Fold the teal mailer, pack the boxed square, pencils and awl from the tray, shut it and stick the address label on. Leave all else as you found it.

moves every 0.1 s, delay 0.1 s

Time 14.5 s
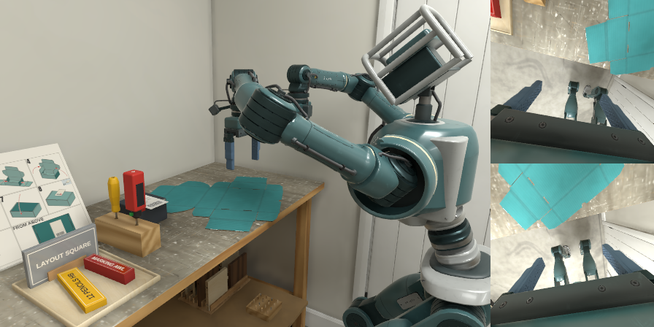C516 R542565548500600501557500582110e605522586 L498569489501600500557500582110e508525416

hold
R500498500 L500498500
R500494500e500494500 L500494500e500494500
R500488500e500487500 L500487500e500487500
R500482500e500481500 L500481500e500481500
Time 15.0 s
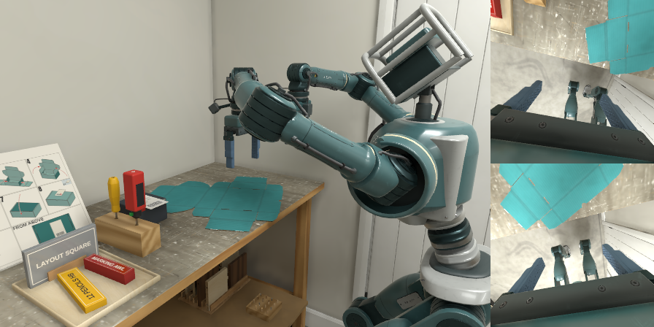C516 R542563548500600500557500582110e605522586 L498567489501600500557500582110e508524416

R500477500e500479499 L500477500e500479500
R500474500e500478499 L500475500e500478501
R500475499e500478499 L500476500e500478501
R500478500e500478500 L500478500e500478500
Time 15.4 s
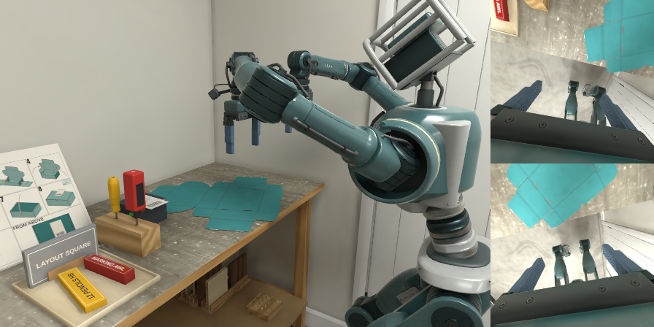C516 R542553548499600500557500582110e605513586 L498557489501600500557500582110e508515416

R500479500e500479500 L500479500e500478500
R500479500e500479500 L500479500e500479500
R500480500e500480500 L500480500e500480500
R500480500e500480500 L500480500e500480500
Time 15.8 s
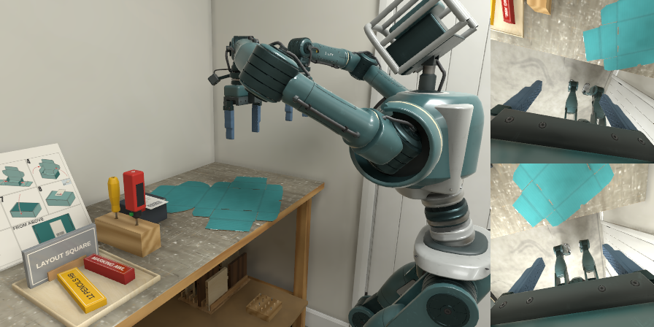C516 R542544548500600500557500582110e605504586 L498548489501600500557500582110e508506416

R500480500e500480500 L500480500e500480500
R500479500e500479500 L500479500e500479500
R500480500e500479500 L500480500e500479500
R500480500e500479500 L500480500e500479500
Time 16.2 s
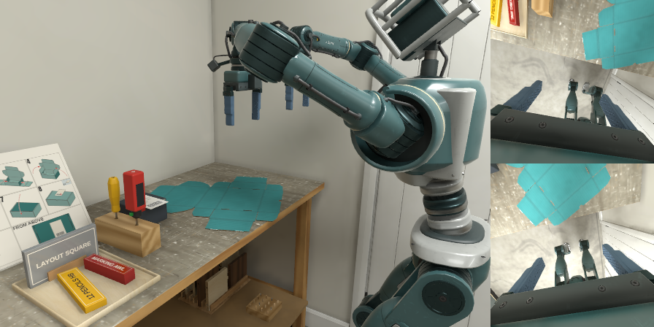C516 R542535548500600500557500582110e605495586 L498539489501600500557500582110e508497416

R500479500e500479500 L500479500e500479500
R500479500e500479500 L500479500e500479500
R500481500e500480501 L500481500e500480500
R500485500e500481502 L500485500e499481499
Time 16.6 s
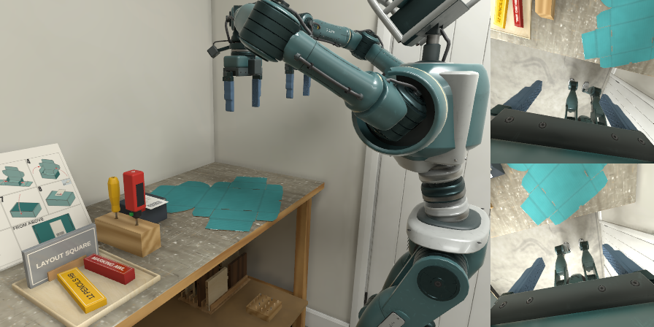C516 R542527548499600501557500582110e605486586 L498530489501600500557500582110e508489416

R500491500e500487502 L500491500e499487499
hold
hold
hold
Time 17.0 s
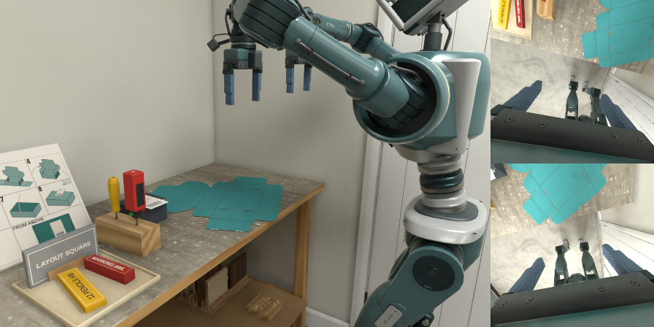C516 R542524547500600501557500582110e605481586 L498527489500600500557500582110e508483416

L500499500
hold
R499504503500500500460 L503504502500500500460
R498516510500500500460 L510514507500500500460
R497522513500500500460 L513518510500500500460
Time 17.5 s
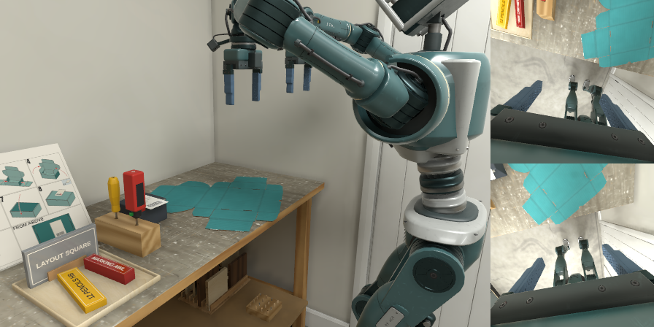C516 R542524548499600501557500582105e605481587 L498528489501600500557500582105e508483416

R498514509500500500460 L509512507500500500460
R499504503500500500460 L503503502500500500460
R500499499500500500460 L500500500500500500460
R500500499500500500460 L500500500500500500460
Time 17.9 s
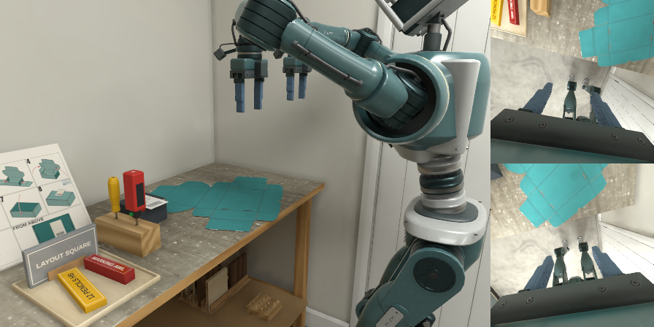C516 R541530552500600500557500582069e605485589 L502533492500600499557500582069e507484418

R500500500500500500460 L500500500500500500460
R500500500500500500460 L500499500500500500460
R500499500500500500460 L500499500500500500460
R500499500500500500467 L500500500500500500467
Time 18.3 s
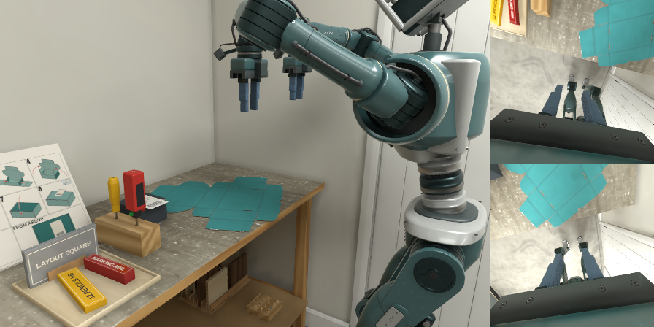C516 R541530551500600500557500582033e605485589 L502533492500600499557500582033e507484418

L500500500
hold
hold
L500500500
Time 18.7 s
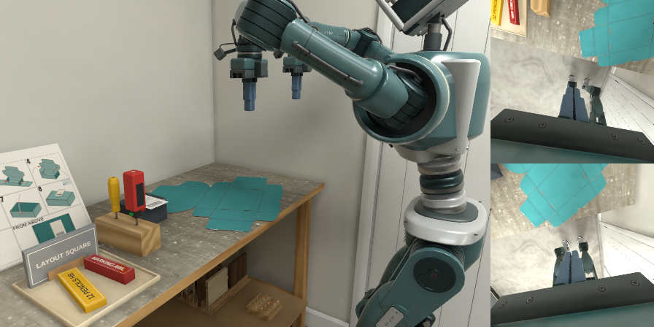C516 R541530551500600500557500582000e605484589 L502533492500600499557500582000e507484418

L500503501
L499508503498498501500
L499515506495496503500e495504514
L499522509494495505500e492509520
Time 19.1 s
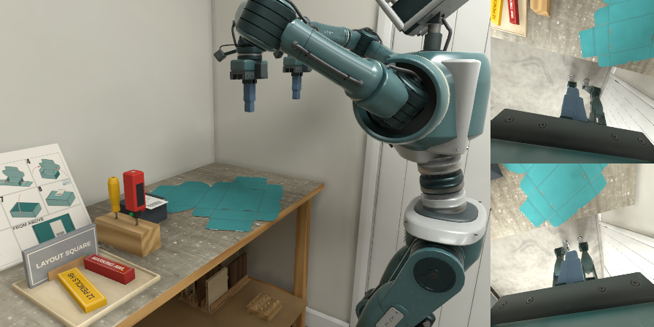C516 R541530551500600500557500582000e605484589 L502534493500600498556501583000e506484419

L499530511493494506500e490514525
L501535513492493507500e489518529
L504540517493493508500e489523534
L508544520494493509500e490528536
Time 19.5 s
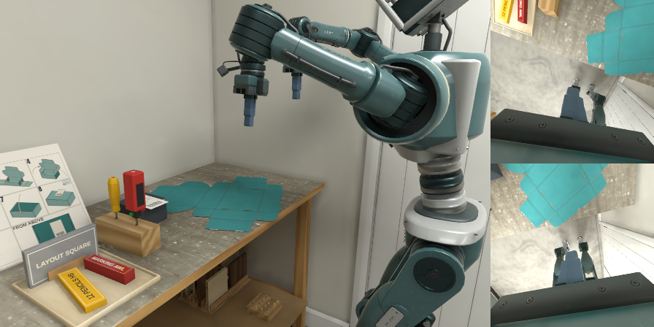C516 R541530551500600500557500582000e605484589 L502546497493599488548514586000e502490429

L512547521496493509500e492534539
L518550523498492509500e494541539
L524550525501492509500e497546537
L531549526504492508500e502550538
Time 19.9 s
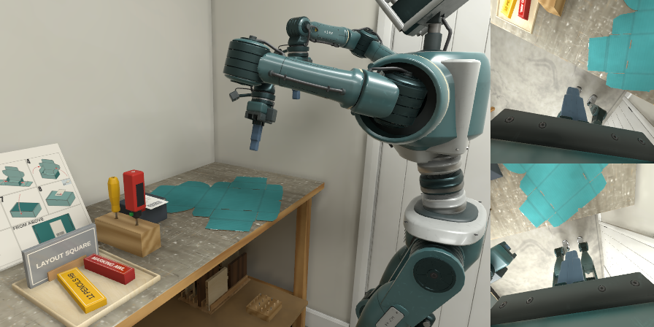C516 R541530551500600500557500582000e605484589 L507565506482596479536526590000e499504445

Re500498500 L536546526506492507500e506550534
L541544525508492505500e510549530
L544539523509492503500e514549527
L545533521510491501500e516548521
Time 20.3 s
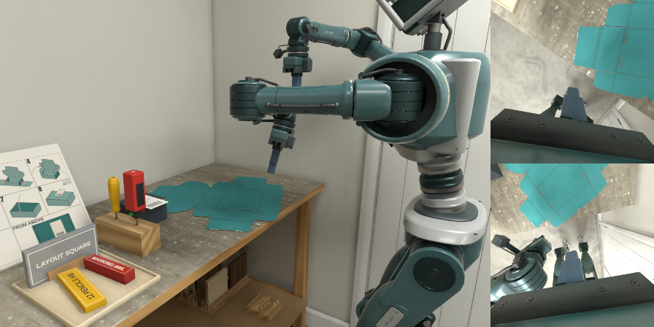C516 R541530551500600500557500582000e605484589 L521585517474595483522523595000e501525460

L544527519511490499500e518544517
L540521516510491499500e518538513
L535517513509492498500e517532510
L529512510507493498500e515525508
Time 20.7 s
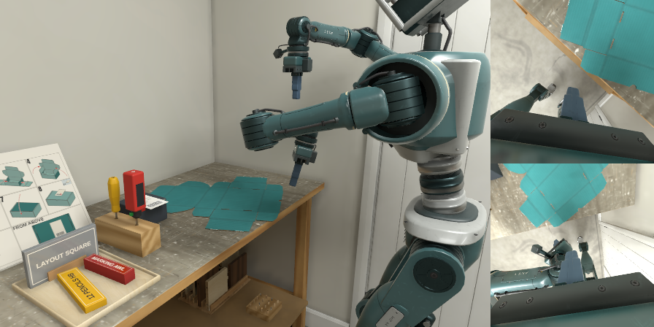C516 R541530551500600500557500582000e605484589 L539597525475597494509509599000e508543468

L522508507505494498500e512518506
L514504504504496499500e507511503
L506502502502499499500
R500500500
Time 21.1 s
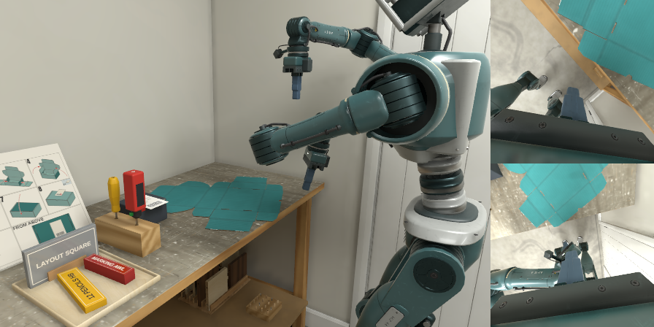C516 R541530551500600500557500582000e605484589 L549601529478598500500500600000e513551471

hold
hold
hold
R500501498499500500500
R498503495497500501500
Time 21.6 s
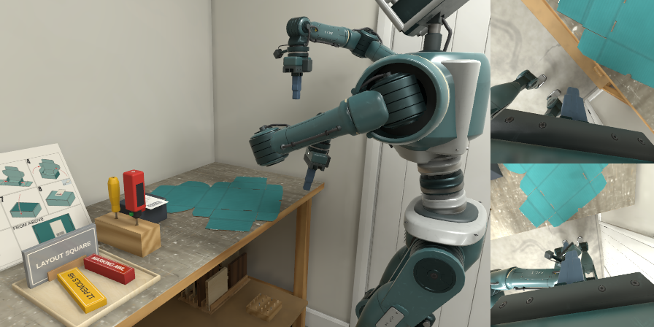C516 R541530551500600500557500582000e605484589 L549601529479598500500500600000e513552471

R496505491494500501500
R494507486492499501500
R492509481489499502500e497508503
R491510477485500502500e497510504
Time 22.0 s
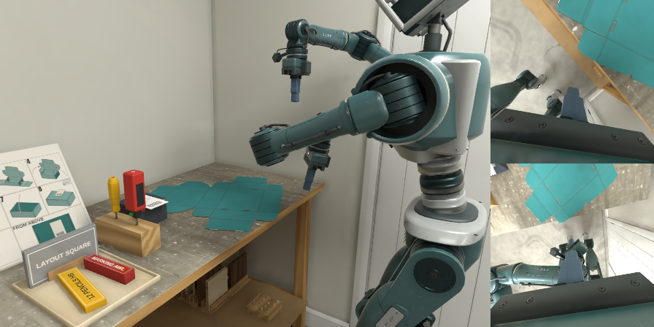C516 R539532547498600491556508582000e604487589 L549601529479598500500500600000e513552471

R490510473483501503500e496514505
R488509469480502503500e496518506
R487507466477503503500e495521506
R485504464475504503500e495524506
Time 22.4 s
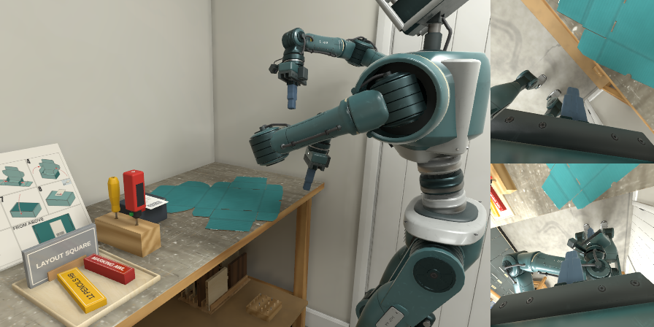C516 R535536535494594465557531576000e602492591 L549601529479598500500500600000e513551471

R483501463472506503500e495527506
R481497463470508503500e495531506
R478492466468511503500e497532506
R475489471467513502500e498533505
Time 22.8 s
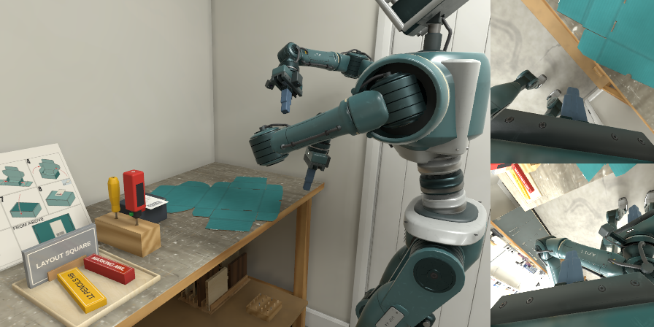C516 R527536519486572432561560551000e600503593 L549601529479598500500500600000e513551471

R472486478466516500500e499535504
R468484487465519499500e501539504
R464485498464522497500e502541502
R461489509464525494500e505541501
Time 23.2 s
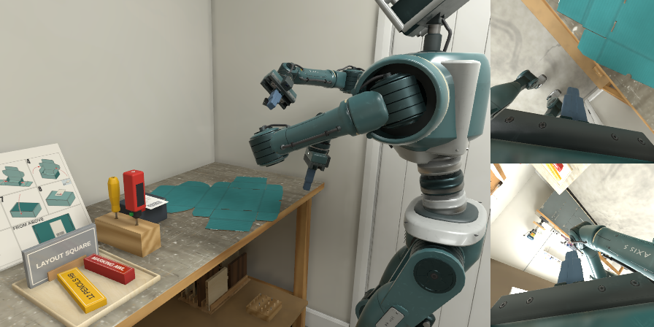C516 R515530511467533411568573501000e599518595 L549601529479598500500500600000e513552471

R459497521465528492500e507544499
R458506533466530489500e509545497
R459518544466533486500e511545495
R463530551468534483500e512541494
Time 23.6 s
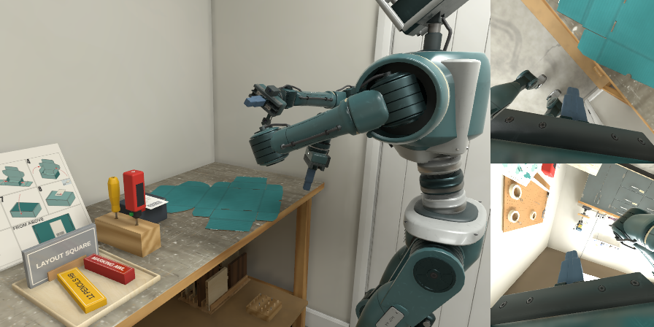C516 R498530520434497425565549442000e601535594 L549601529479598500500500600000e513551471

R468541554471534481500
R474548553473533479500
R480552549474532478500
R486550545476531479500e502526486
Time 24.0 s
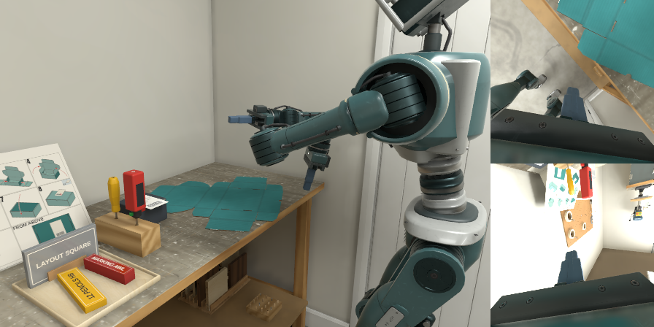C516 R485548542406497466534502406000e605550591 L549601529479598500500500600000e513552471

R492545538478530480500
R496540532479529481500
R500533528479529484500
R504527526477530486500e488510485
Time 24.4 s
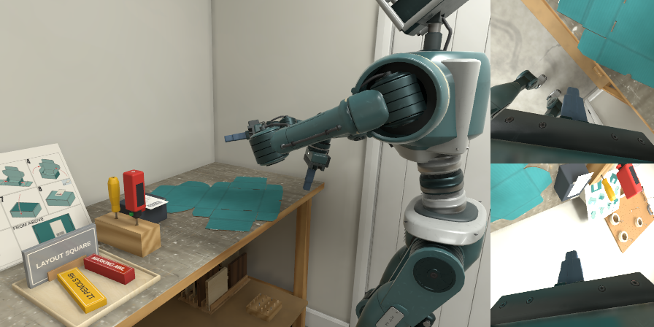C516 R482566557402521505488467406000e604559585 L549601529479598500500500600000e513551471

R509525526474531487500e487506487
R515524529469534488500e488505488
R524528532463538489500e493506490
R531530533460540491500e498505494
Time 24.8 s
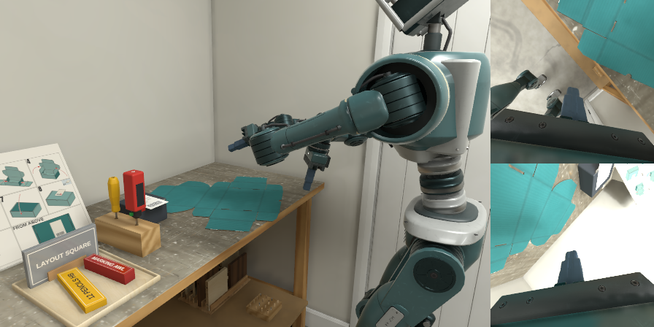C516 R487577569418547534442441443000e600563580 L549601529479598500500500600000e513551471

R534530531461540494500e502505497
R535527527463539496500e505505500
R534525523465537497500e507505501
R533522519468535497500e509504502
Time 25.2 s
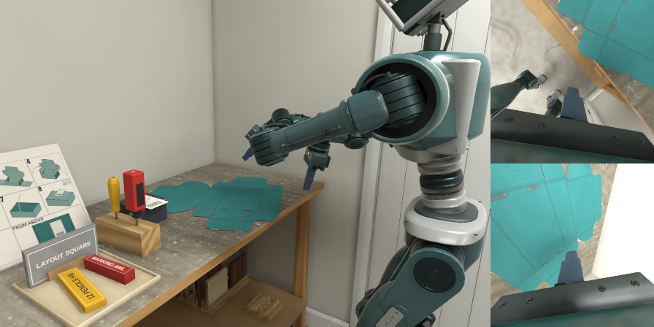C516 R501589582446574539426436520000e601565578 L549601529479598500500500600000e513551471

R531518516471533498500e509503503
R529516513473531498500e510503504
R527513511476529498500e509503504
R525510509479527497500e509502503
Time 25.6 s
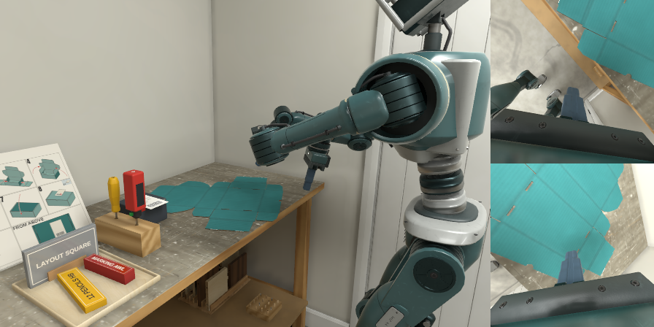C516 R514596588464590525448458574000e605567580 L549601529479598500500500600000e513551471

R522508507481525497500e508502503
R519506506483522498500e508501504
R517505504485519498500e507502503
R515503503488517497500e506501502
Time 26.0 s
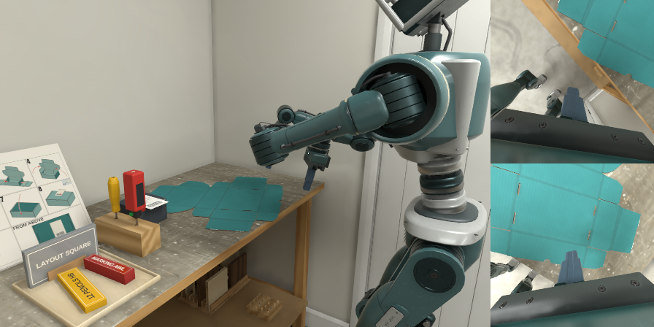C516 R523599591473596511477483596000e609568581 L549601529479598500500500600000e513552471

R513502503490514497500e505501502
R510501502492511498500e504501501
R507501502494508499500e504501501
R505501501496506499500
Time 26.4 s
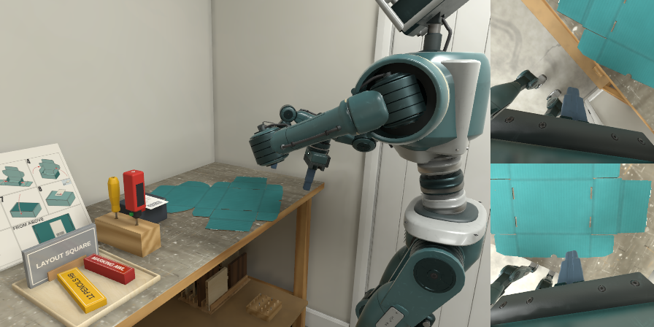C516 R528600592478597502496497600000e611569582 L549601529479598500500500600000e513552471

hold
R501500500499501500500
hold
hold
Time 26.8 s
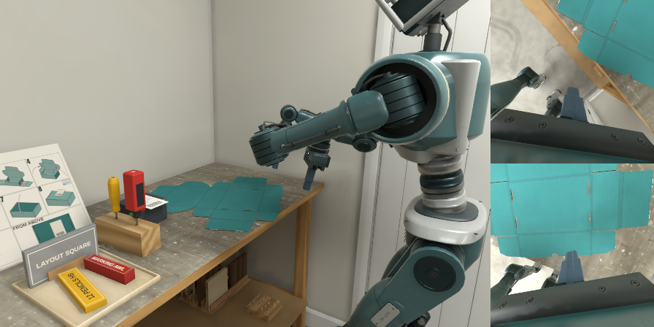C516 R529600593478598500500500600000e612569582 L549601529479598500500500600000e513552471

hold
B501502499
B505507496
B509513492
B513520488
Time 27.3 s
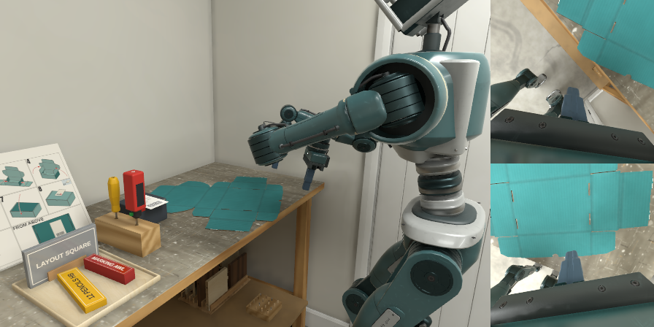C516 R528600593478598500501500600000e611569582 L548601529478598500501500600000e512552471

B517525486
B520530483
B522533481
B524535479
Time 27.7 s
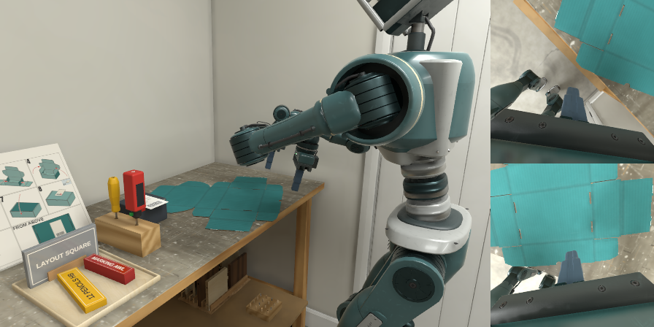C516 R521600592478598501505500600000e604569577 L538601527479598501505500600000e501552471

B525535479
B525535479
R500500500 B523534480
B521531481
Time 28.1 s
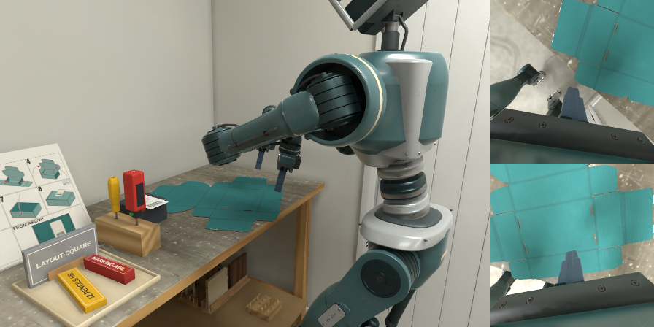C516 R511601591478598503511500599000e594569572 L524601525479598503512500599000e484552472

B519527484
B516523487
B512518490
B507512493
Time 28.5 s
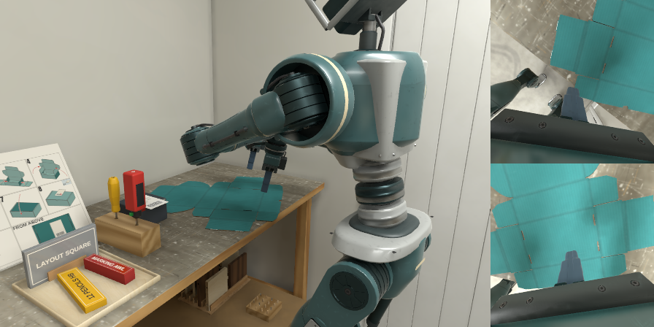C516 R504601591479598503516500599000e585569568 L514601525479598503516500599000e470552473

hold
hold
hold
hold
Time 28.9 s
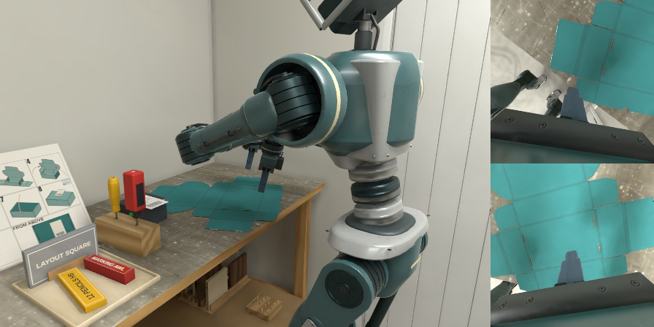C516 R503600591479598504517500599000e583569567 L512601525479598504517500599000e467552473

hold
R511507516500500498500 L500511500499500497500
R523514532499500496500 L500523500499500494500
R529517540499500496500 L499529500499500492500
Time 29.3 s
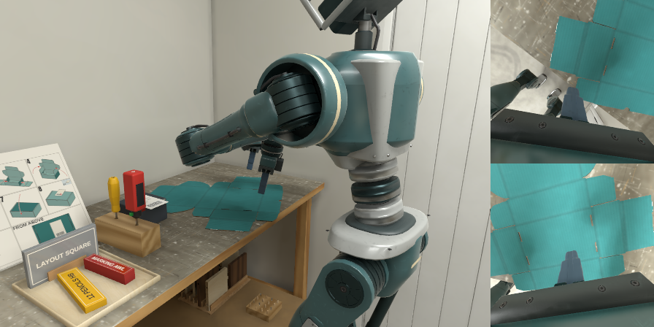C516 R506602595481598504517500599000e583569567 L512604524482598503517500599000e467552473

R528516538499500496500 L500527500499500492500
R529516539500500496500 L500527500499500492500
R528516539500500495500 L500527500499500493500
R528517539499501495500 L500528500499500494500
